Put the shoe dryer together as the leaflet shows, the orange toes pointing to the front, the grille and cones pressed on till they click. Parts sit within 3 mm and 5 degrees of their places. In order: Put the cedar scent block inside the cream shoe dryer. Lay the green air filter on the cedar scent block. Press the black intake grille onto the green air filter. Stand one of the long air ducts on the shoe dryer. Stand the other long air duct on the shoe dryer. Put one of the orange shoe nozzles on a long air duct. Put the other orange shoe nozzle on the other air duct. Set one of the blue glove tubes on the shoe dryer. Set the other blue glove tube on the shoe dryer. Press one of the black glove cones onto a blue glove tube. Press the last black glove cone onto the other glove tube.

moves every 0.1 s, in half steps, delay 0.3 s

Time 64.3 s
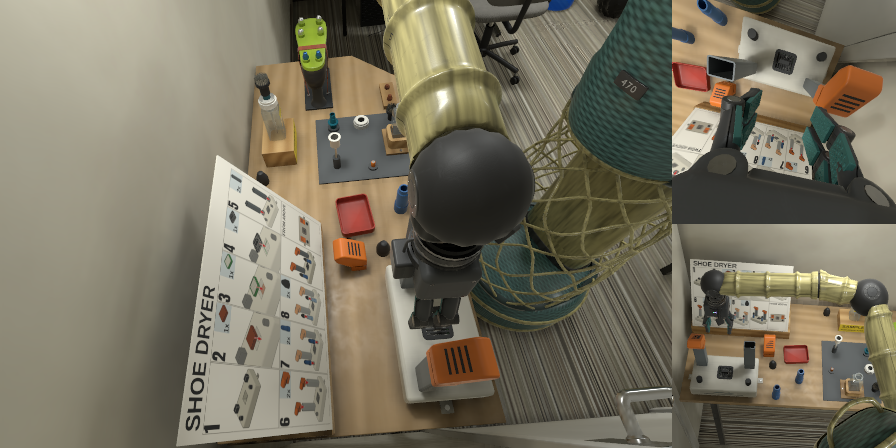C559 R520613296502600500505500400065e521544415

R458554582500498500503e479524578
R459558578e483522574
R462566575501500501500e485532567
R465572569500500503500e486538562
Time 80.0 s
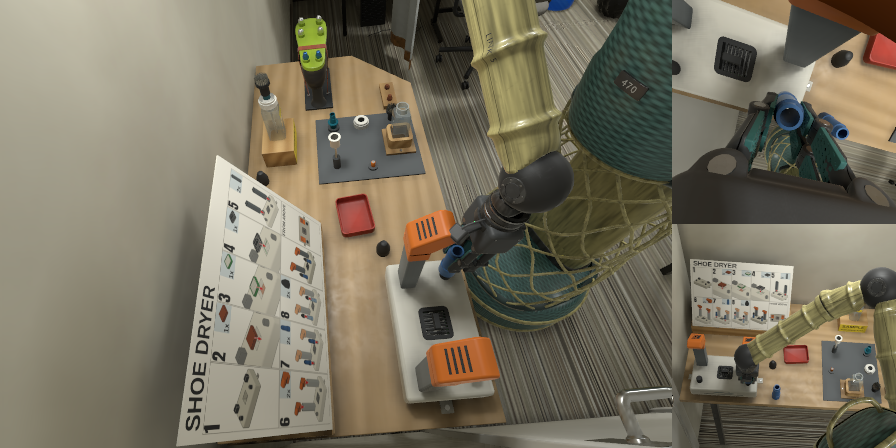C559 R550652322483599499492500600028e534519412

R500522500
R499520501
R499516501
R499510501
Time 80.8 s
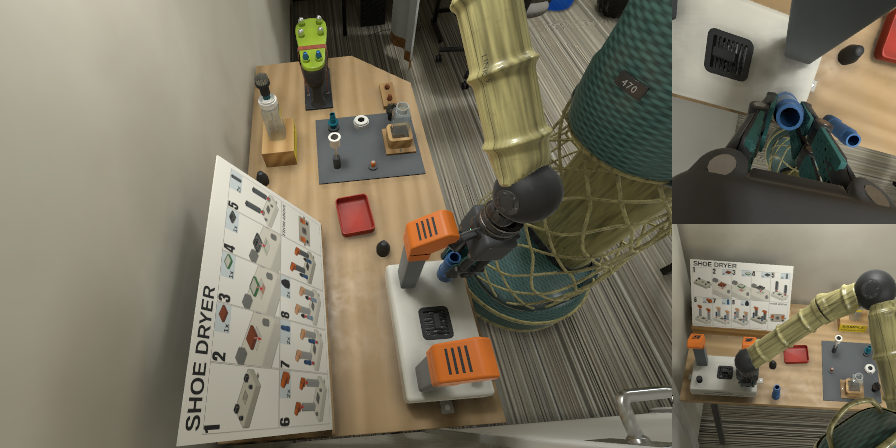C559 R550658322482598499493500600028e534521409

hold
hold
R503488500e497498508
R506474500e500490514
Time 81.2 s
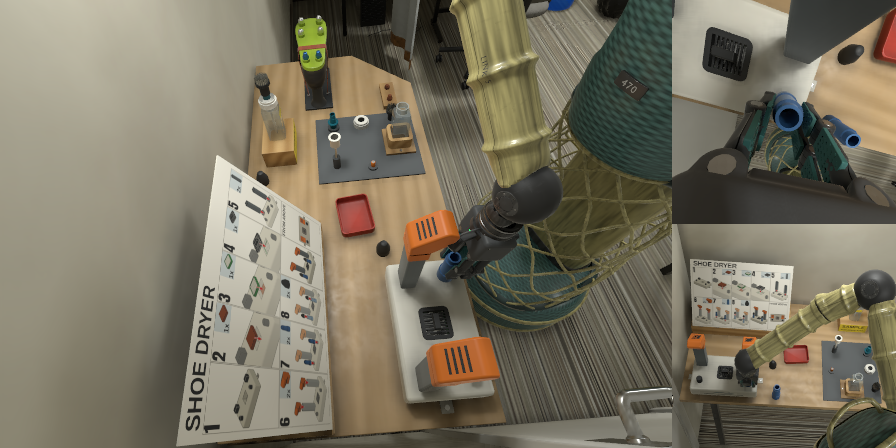C559 R550659322483599499493500600042e533522409

R508454500e507474518
R513432501e513460527
R514430508e513458532
R514446520e510466535
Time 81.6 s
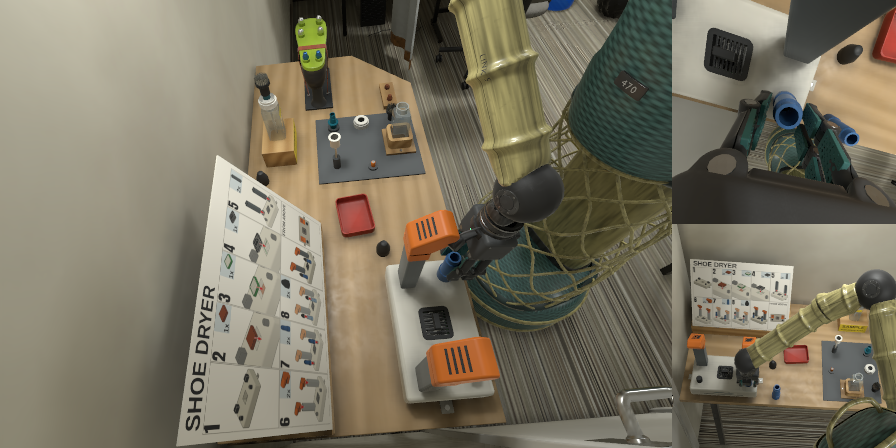C559 R550655322483599499493500600042e534520411

R514472542500498500504e504472544
R517498571500494500500e499478552
R517516590500492500500e495486559
R517534596500492500500e490496555
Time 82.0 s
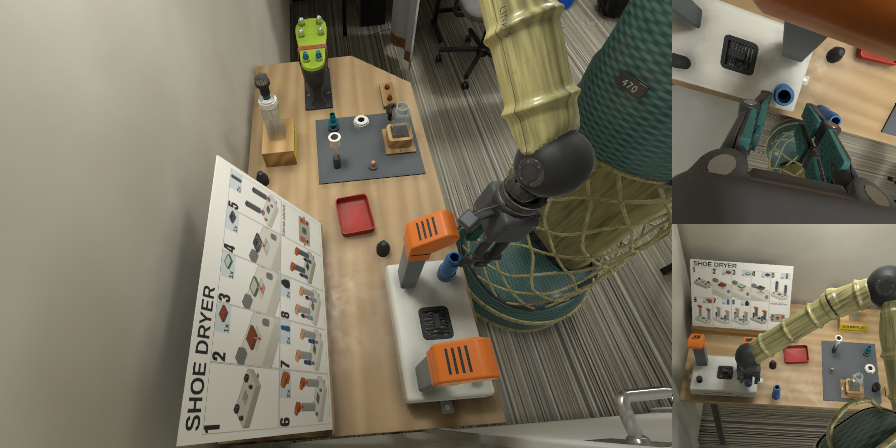C559 R553642325483599499493500600043e536512419

R512546588500494500500e487506541
R506552568501494499500e485514524
R502548544e486520506
R499538518e489520494
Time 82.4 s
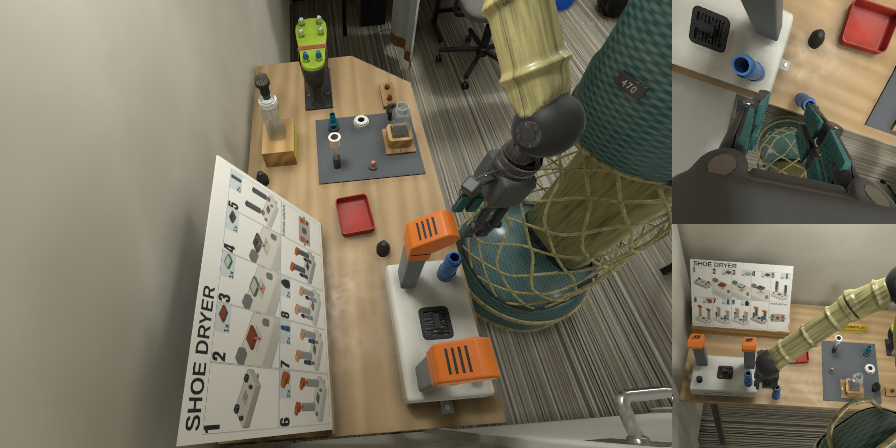C559 R557647345483598497487501599046e534510431

R499522504e493514490
R499510499e497504494
Re500502497
hold
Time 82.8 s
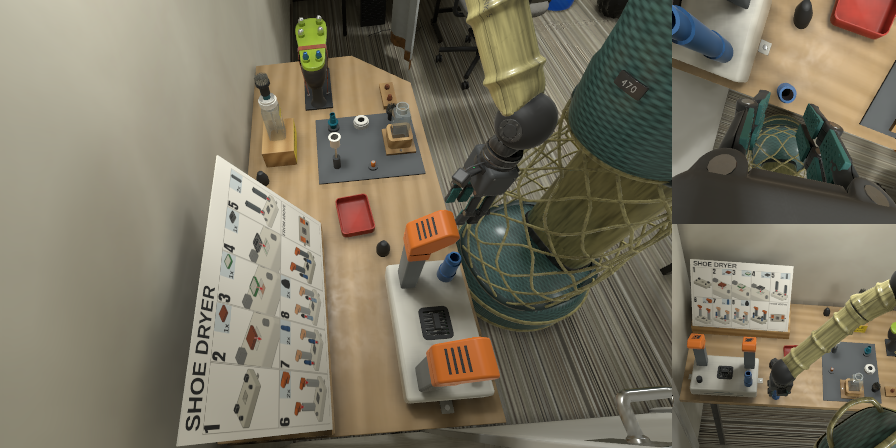C559 R557657353483599497485500599046e532514431

hold
hold
R499512499
R493526499500500500497
R490542499e484530482
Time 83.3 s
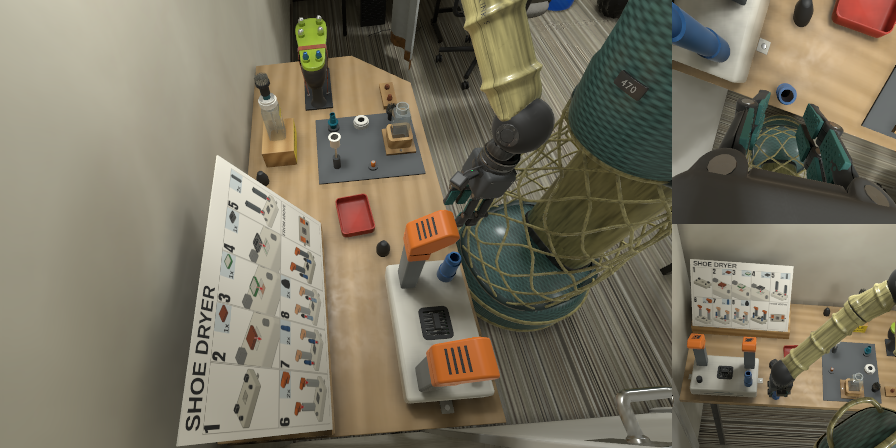C559 R557657353483599497485500599046e532514431

R489552497e483538477
R492550497e484538476
R493542499e487532482
R494528500e491522489
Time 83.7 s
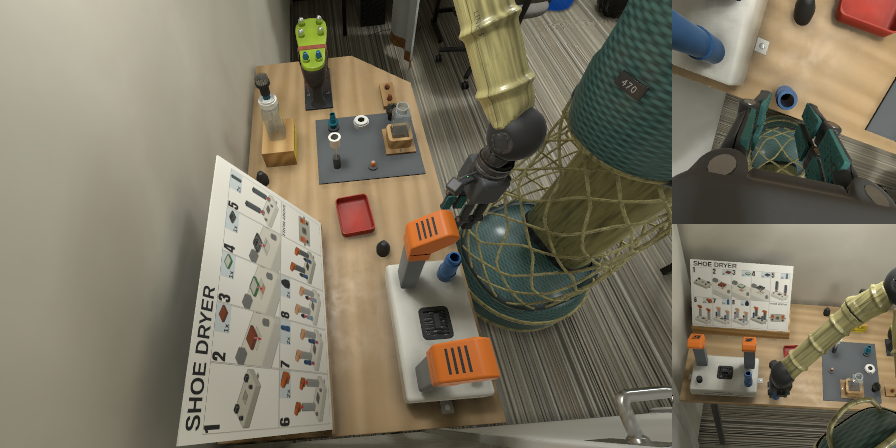C559 R555666352483599497485500599043e529520427

R497518500499500501475e496514493
R499508499e499506496
Re499504499
hold
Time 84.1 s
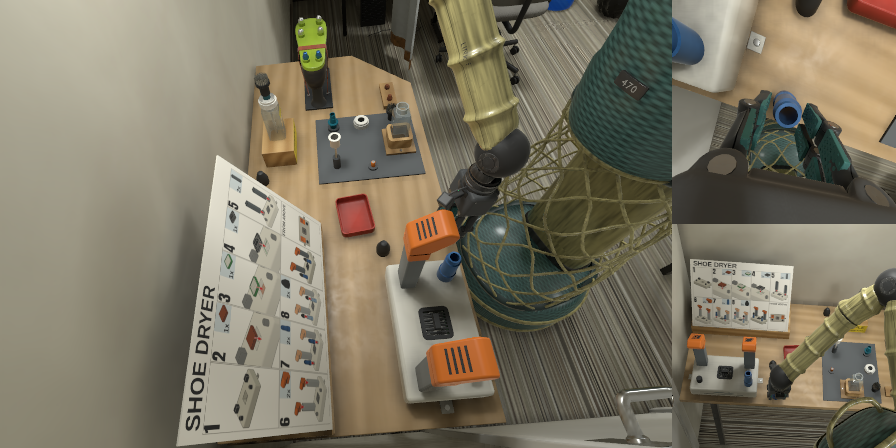C559 R553673352483599497485500599039e527525424

hold
R500484500
R503464497
R511438483e521458510
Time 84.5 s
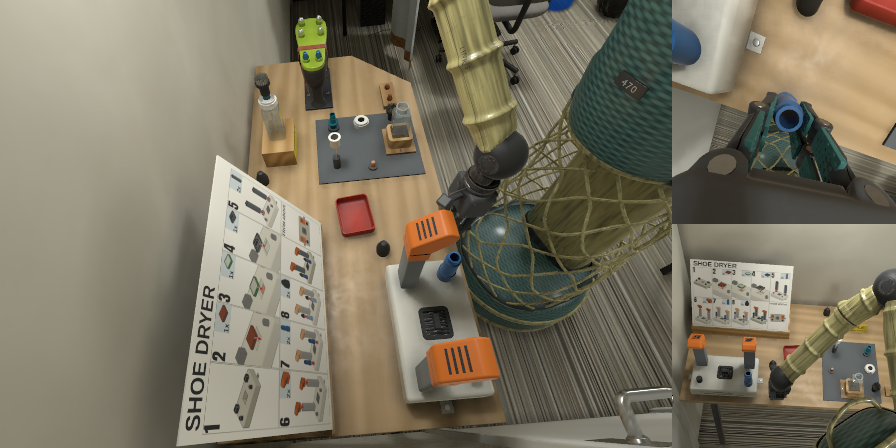C559 R554673352483598497485500599028e527526424

R521420465e528450503
R528424440501498501500e528460480
R532440422501496499500e527476459
R532456408501496499500e524488442
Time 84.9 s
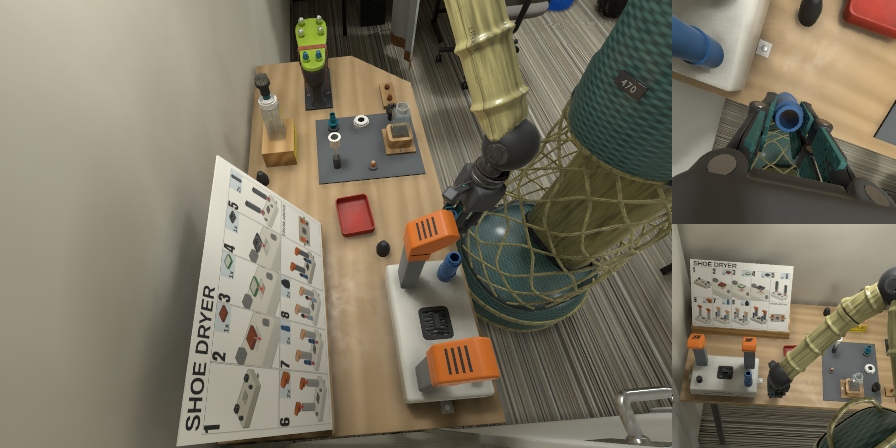C559 R556661348483598497485501599028e531517426

R529464399500496500500e521500436
R522474398499496501500e518510433
R514480395497496500500e517516432
R507486391499494499500e515522431
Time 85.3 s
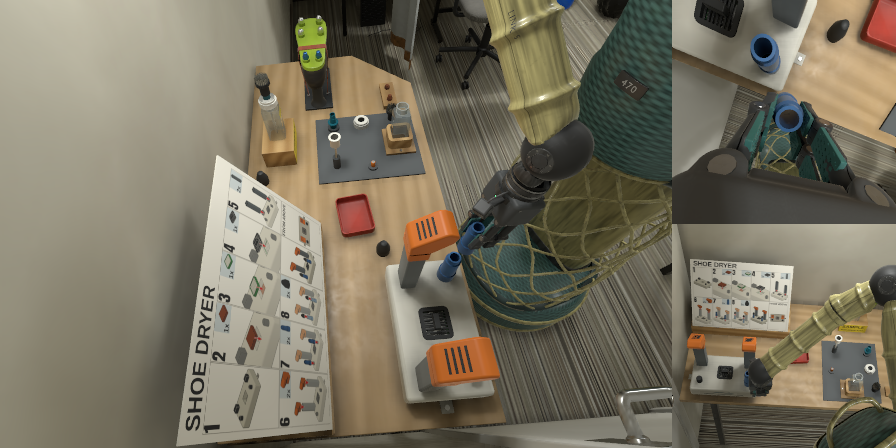C559 R563649326483598498482499598028e536514414

R501490391500494500500e514530432
R491494393499496501500e512536436
R483496393499496501500e511538438
R474498395497496500500e511542441
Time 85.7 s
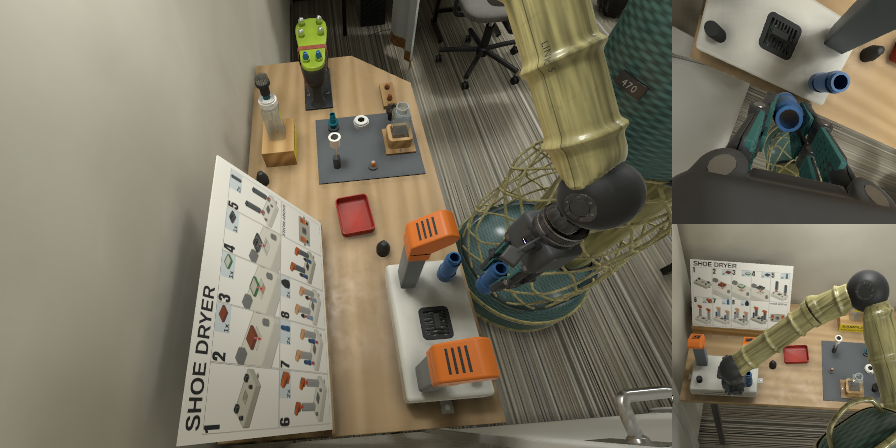C559 R564646302483599497478499598028e540519399

R468502401e510544445
R466508421499498501500e507540456
R466508441e505532466
R476510468e501522482
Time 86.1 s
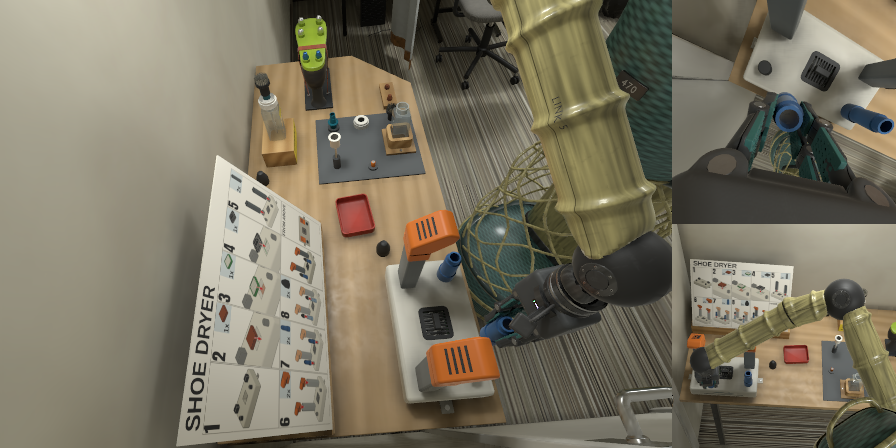C559 R559646282484599497476499597028e542529385

R484512490
R492510500
R497504500499500501500
R499500499
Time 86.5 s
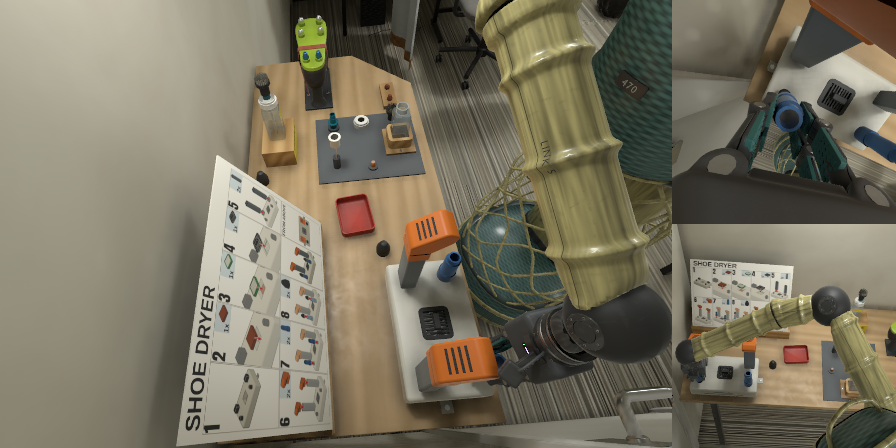C559 R554648274484599496476500597028e543534380

hold
hold
hold
R497506500
R494514497
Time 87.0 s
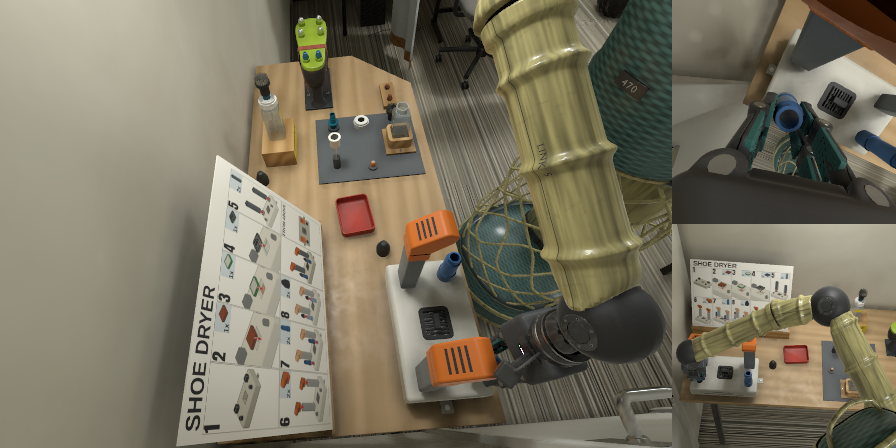C559 R554649274483598496476500597028e543534380

R497516497
R499514499
R500514500
R501516501
R499522501e493516501
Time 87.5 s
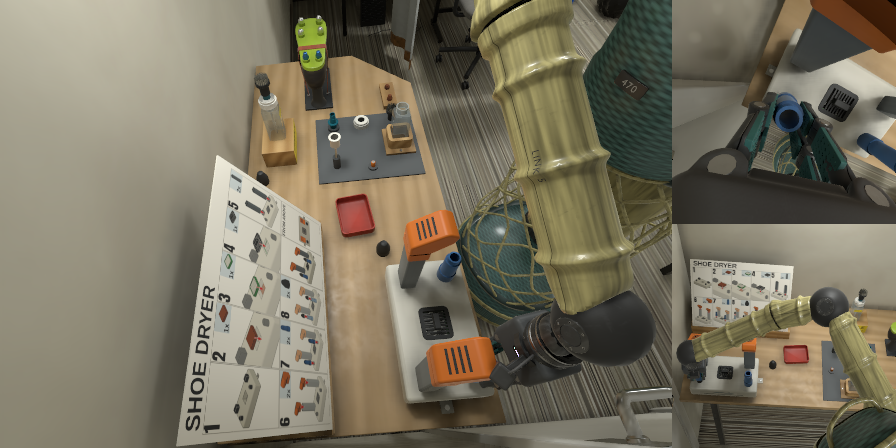C559 R553652273483598496476500597028e543536379

R499524501
R499522501
R500514500
R500508500
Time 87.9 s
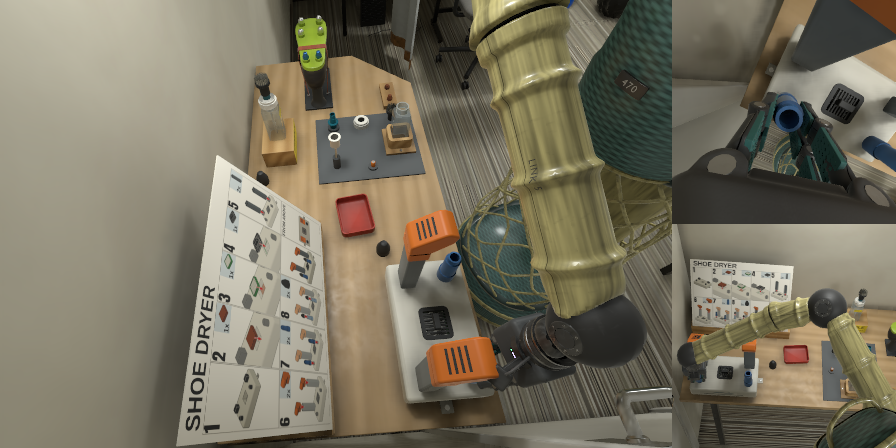C559 R553656273483598496475500597028e542539378

hold
hold
R499504501500500500514
hold
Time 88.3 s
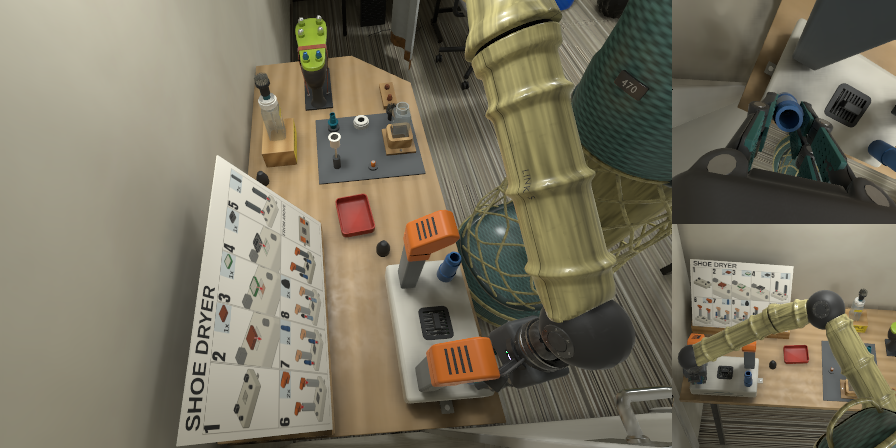C559 R553658273483598495475500597028e542540377

R500502500
hold
R503490500
R504476501
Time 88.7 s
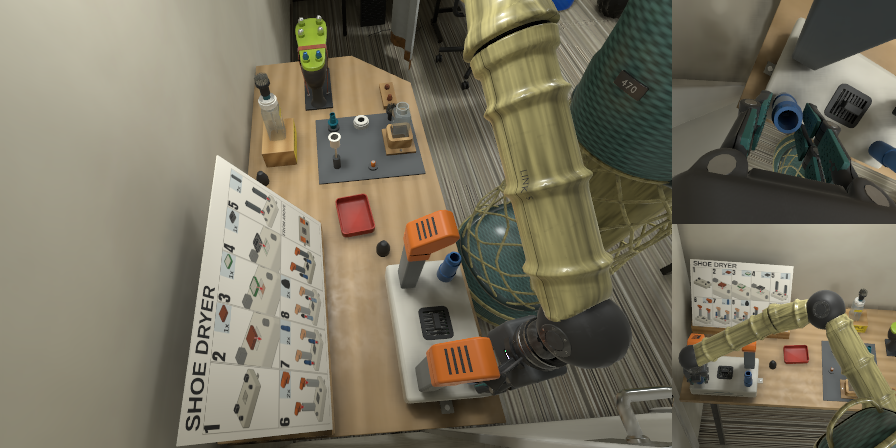C559 R553659274483598495475500597042e542540377

R508452503e503472514
R513424504e504460521
R521408513e506448528
R528406525e509436537
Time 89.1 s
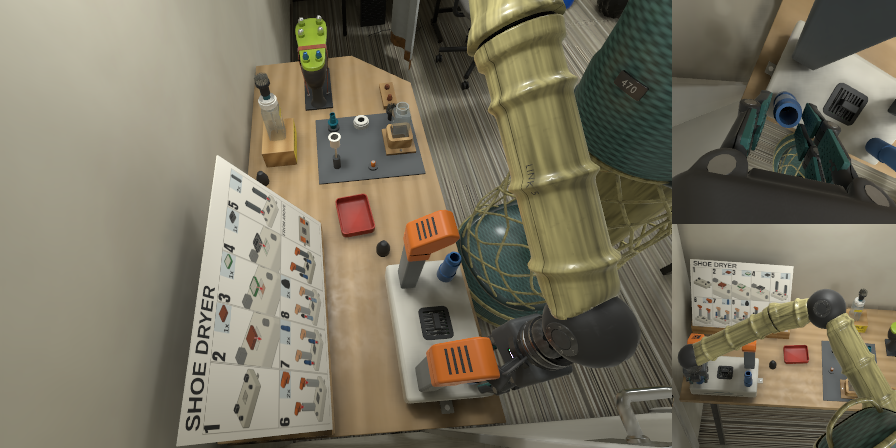C559 R554653274483598495475500597042e542537379

R536418544501502499500e507436544
R540428559501504499500e506436551
R541436572501504499503e503438559
R540442582501504499500e502440566
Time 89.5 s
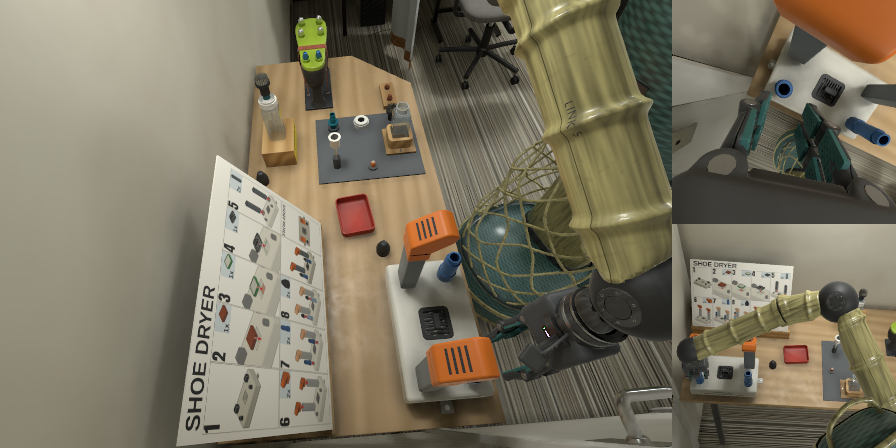C559 R559634279483598495476500597042e544524387

R534446585501504499504e500446571
R524448589501504499500e499450578
R515452593503506497500e496456583
R506452593503506497500e496460589
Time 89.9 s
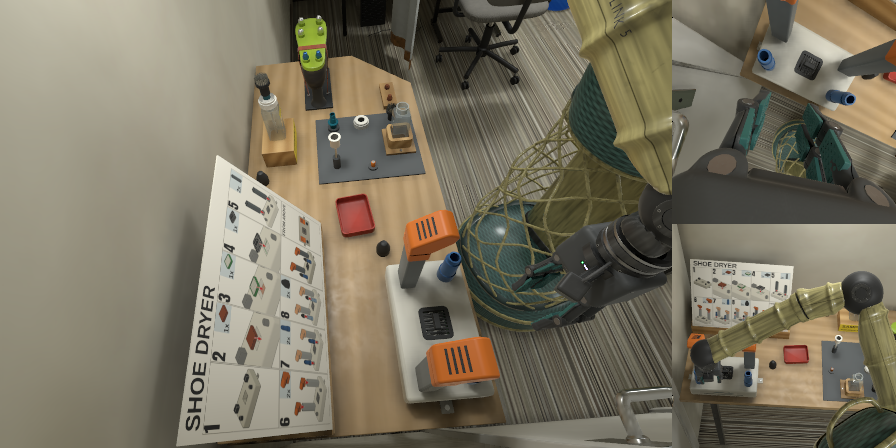C559 R568621296483598495479501598046e545510401

R492454593503504497504e493466595
R478460593503504497500e491476600
R461466591501506499500e486486605
R444478585e484498602
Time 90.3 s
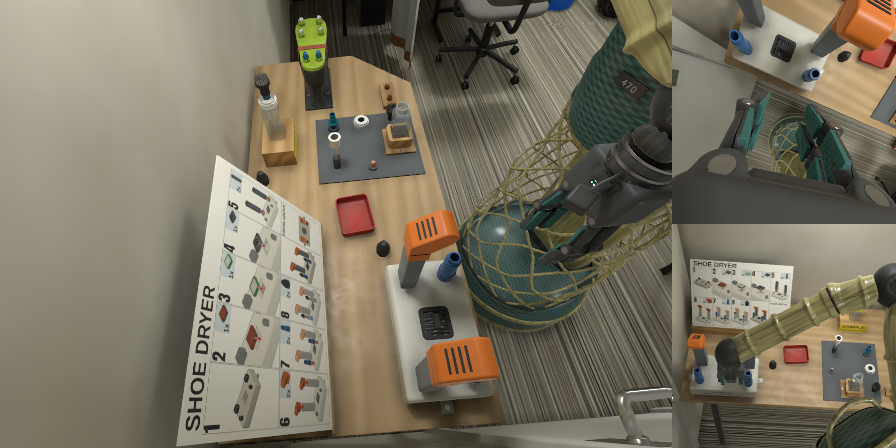C559 R569610316484599496482501598050e544501421

R430494577e479510592
R420514564e475524576
R417536550e472534557
R420554536e469540537
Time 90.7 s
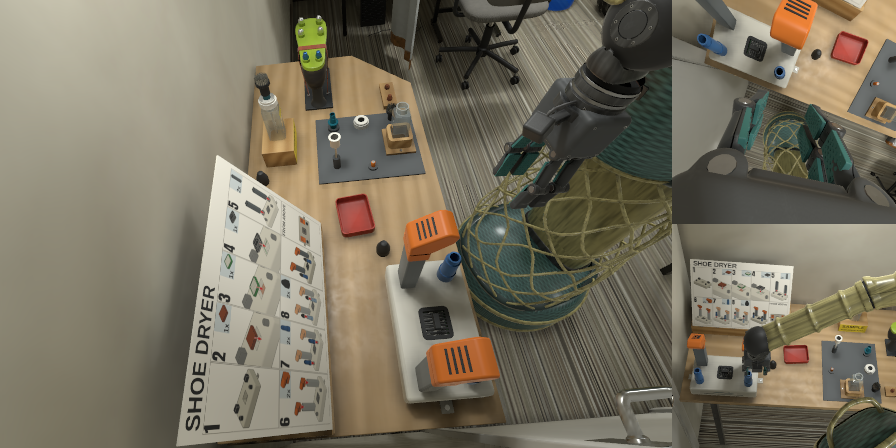C559 R558605335484599496484501599050e541500443

R427568526e468542519
R434580519e469544506
R441590512e469548492
R451592507e469550483
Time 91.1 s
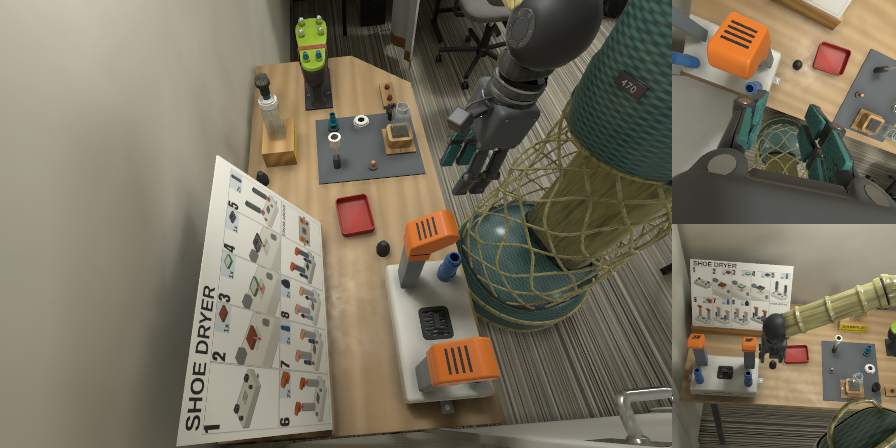C559 R539618344485599497485501599050e534508453

R458596503e470552479
R463600500e472554475
R469602500e472556472
R473602499e473556468
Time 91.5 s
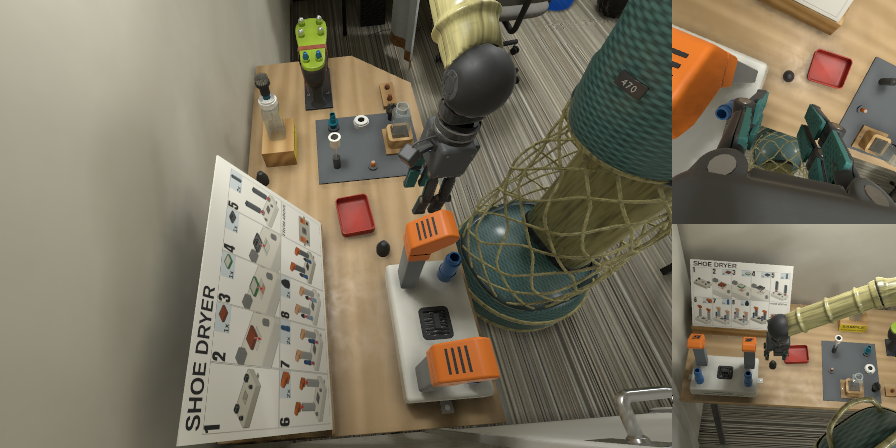C559 R529636346485599497485500599050e527519451

R479596499e476554470
R483588497e479552473
R489568497e486540477
R494544500e491528483
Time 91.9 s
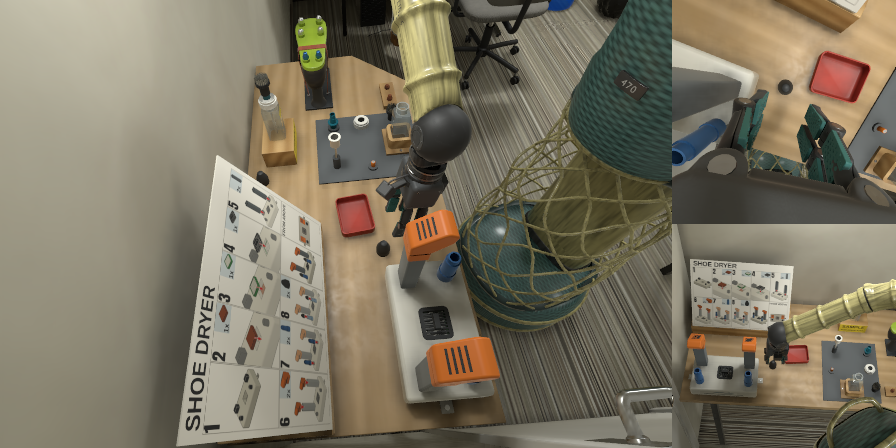C559 R523658346485599498485500599050e521531445

R497522500e496514490
R499508499e499506496
hold
hold
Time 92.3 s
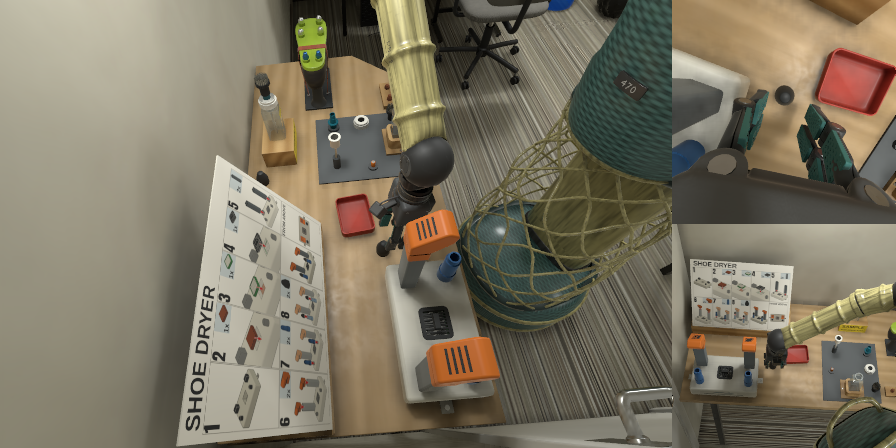C559 R521668345485599497485500599050e518538441

hold
hold
R501510499500500500497
R503524497
R500538497
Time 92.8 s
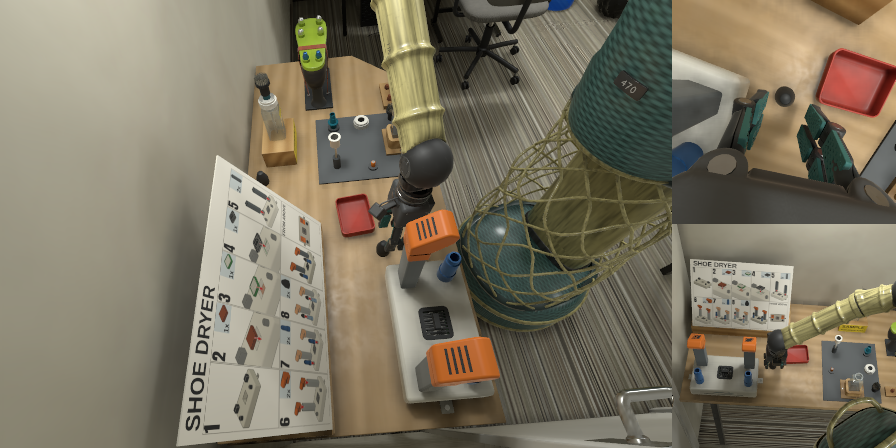C559 R521669345484599497485500599050e518538441

R497546497e491530483
R496544499500502500500e490532487
R496536501e493524490
R497522500e496516493
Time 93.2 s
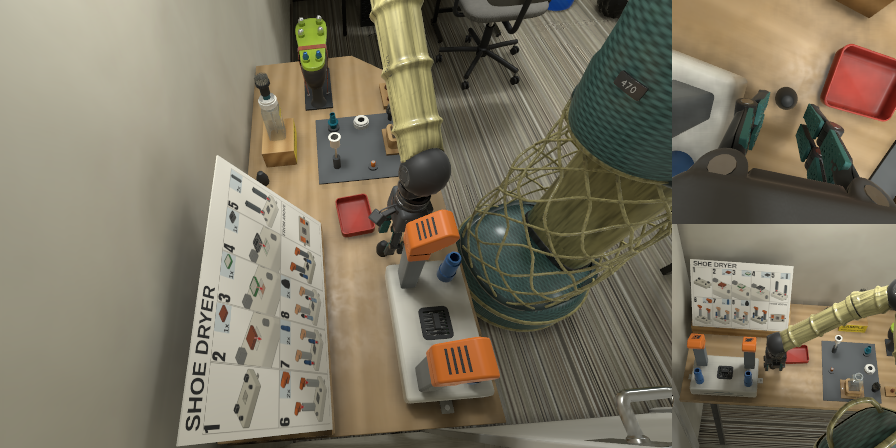C559 R521676345485599497485500599047e517542438

R499512499501500501474e497510494
R500506500
R500504500
hold
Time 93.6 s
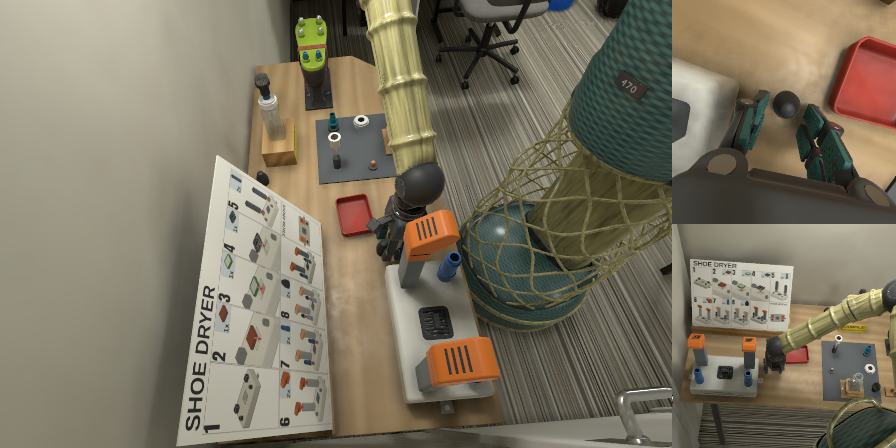C559 R520682345484599498486500599047e516546436

hold
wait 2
R503484500
R507464501
R525440508499500501500e513458518
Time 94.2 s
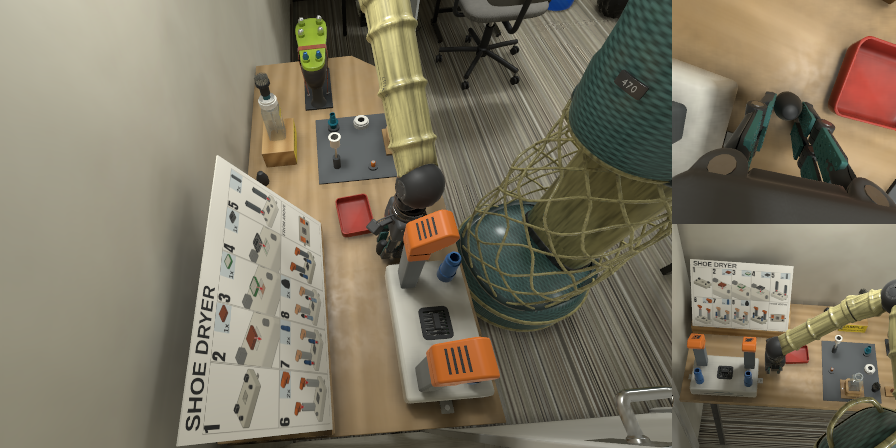C559 R520682345484599498486499599032e516547436

R547424515500500506500e518440521
R565422517500502511500e527430507
R578428510499504516500e532426487
R585432497497506517500e538428467
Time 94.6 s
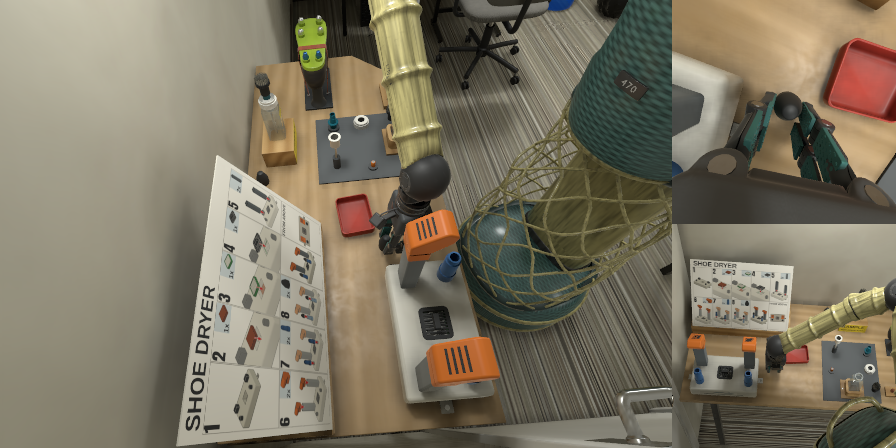C559 R526670347482598497486500599032e519537439

R585432485499506518500e541432450
R580436467499504518500e545440432
R572438447500504517500e548446418
R555446428500504517500e548460409
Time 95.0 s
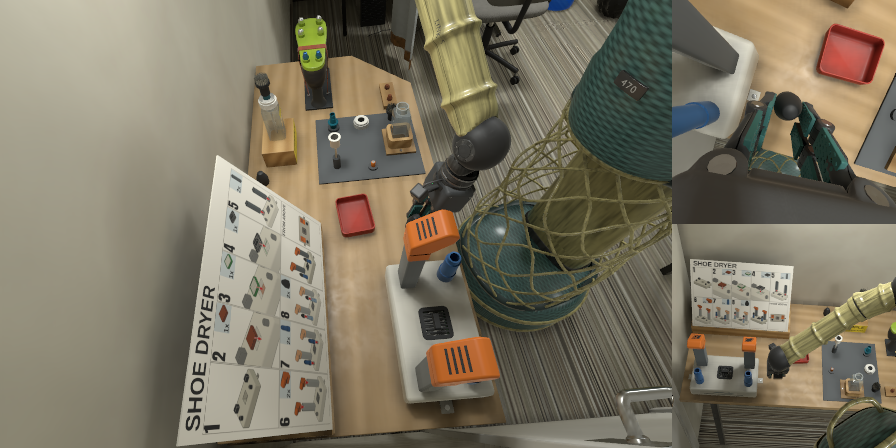C559 R541657347471596496489500599032e527522433

R538456414499504516500e546472408
R517474418499502510500e532490425
R500488432e517504449
R488502460499500501500e504510473
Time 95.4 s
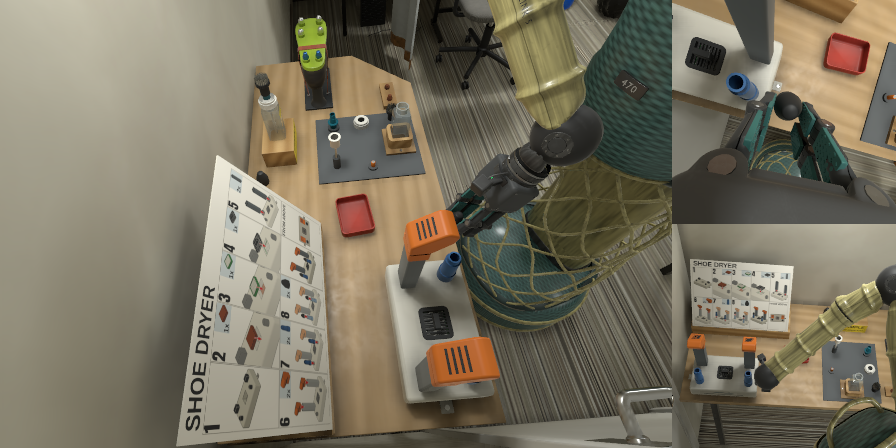C559 R555643332457590497492500600032e537512414

R487512485e497512489
R492510497
R496504499
hold
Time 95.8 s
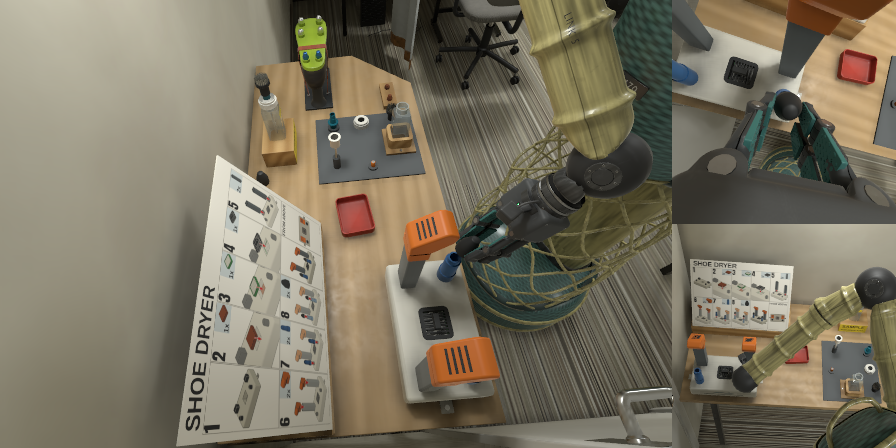C559 R554643322455589497493500600032e539514407

hold
hold
hold
hold
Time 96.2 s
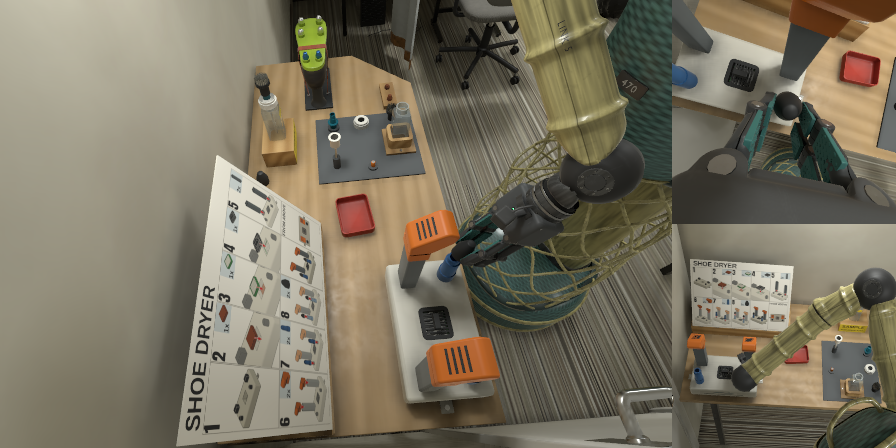C559 R553643322455589497493500600032e539514407

R500506500504500501500
R500510500506502503500
R501512499
R501510499
R496506501
R490502501501500499500
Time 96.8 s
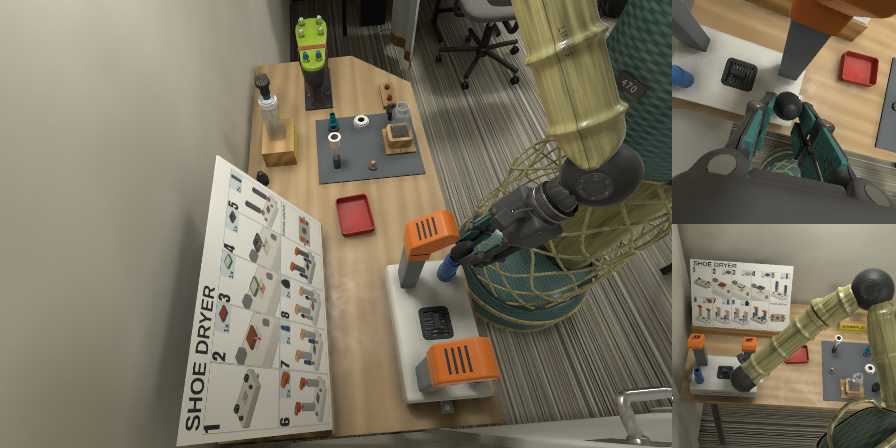C559 R553645322454589500494497600032e540515404

R492498500500500489500
R493496499500500477500e465524547
R492496500500500472500
R493500501500500472500
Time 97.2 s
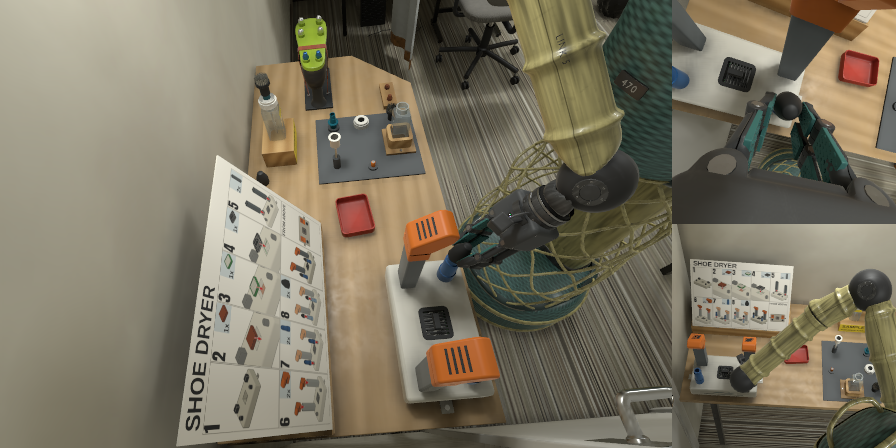C559 R552646322455589500494497600032e538516406

R494500500500500472500
R496502499500500475500
R497504500500500486500
R501506501500500494500
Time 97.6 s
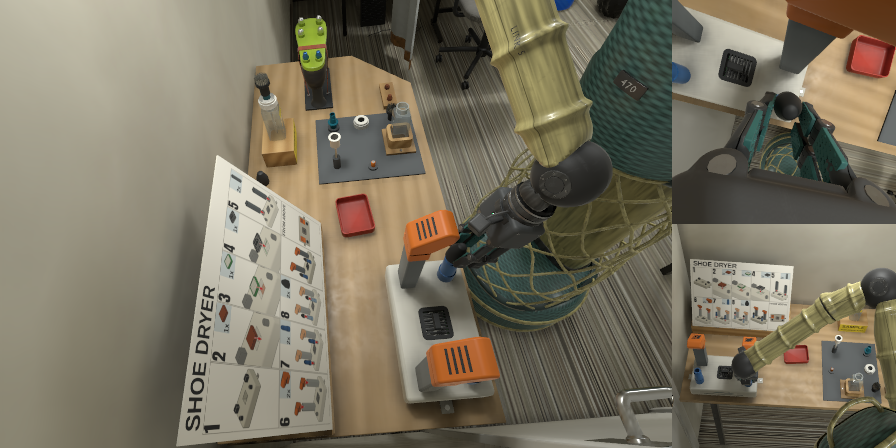C559 R551646322474597500493498600032e530523416

hold
hold
R500500500
hold
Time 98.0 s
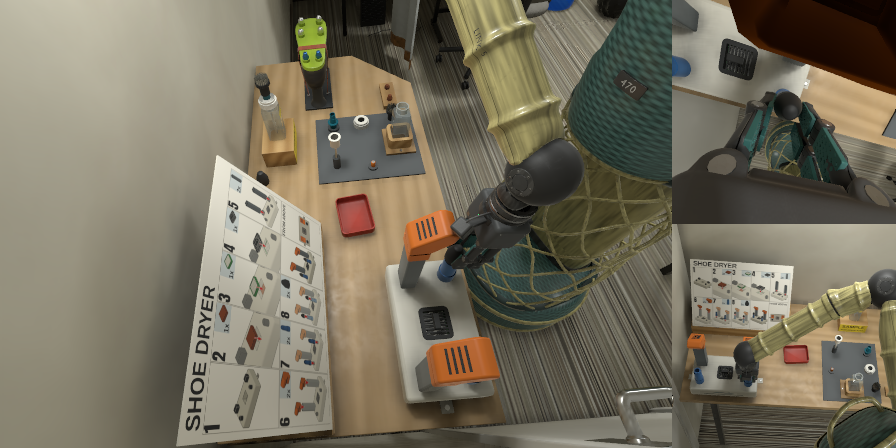C559 R551646322484599500493499600032e528526419

hold
R500506500e496508499
R500514500e494512497
R500516500e497510494
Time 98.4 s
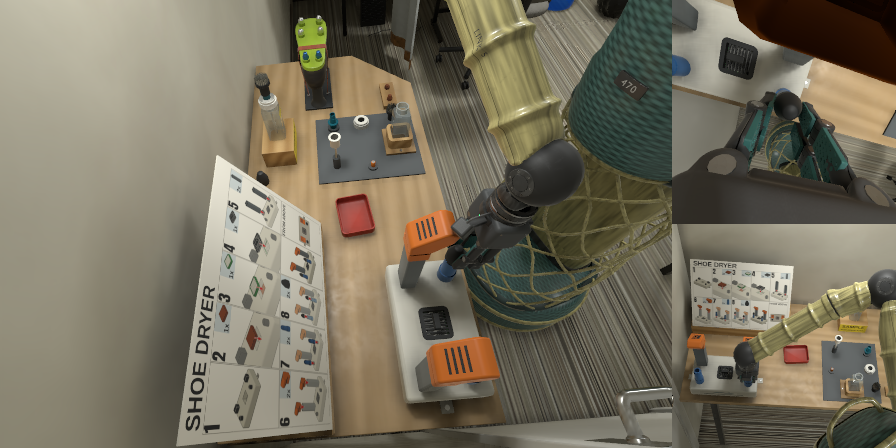C559 R551647322484599500493499600032e528526419

R501518501e497510494
hold
hold
R499500501
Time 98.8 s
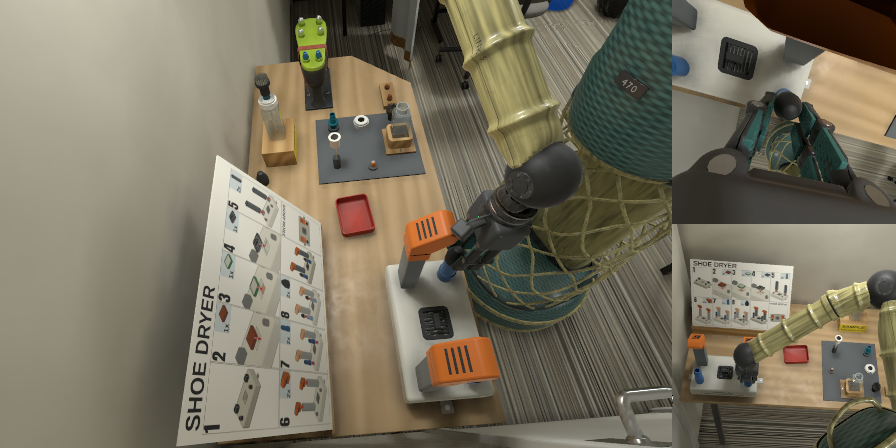C559 R551648322482598500493499600032e527527418

R500484503
R500482503
hold
hold
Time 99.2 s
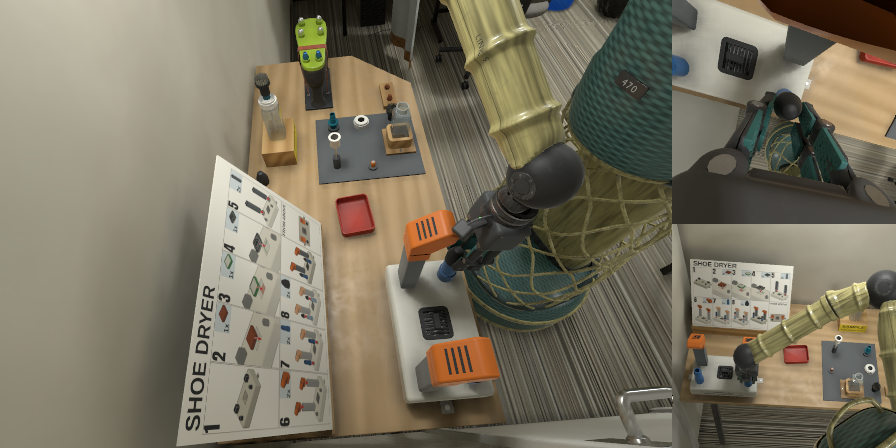C559 R551648322483599500493499600032e527526419

R500498500
hold
hold
R500508500
